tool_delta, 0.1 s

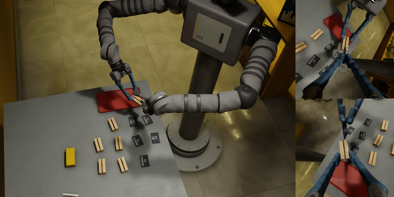R -1 1310 1019, 46 80 -38, -64 0 -77, 28. L 66 1261 932, -17 80 58, 60 -38 70, 2. Camera 1443, 4 79 61, 100 -6 0

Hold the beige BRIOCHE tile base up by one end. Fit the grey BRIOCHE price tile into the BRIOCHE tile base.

R500500500500500500472 L526500517496501499498
